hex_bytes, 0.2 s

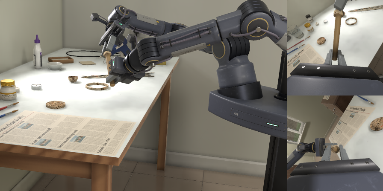R -120 255 1439, -13 48 -87, -52 71 47, 27. L -91 336 1341, -53 57 62, 84 28 47, 15. Camera 463, 1 28 96, 100 -5 0

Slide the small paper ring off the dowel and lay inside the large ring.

80D8017F27577F79A3FFF800800800800800800FFF
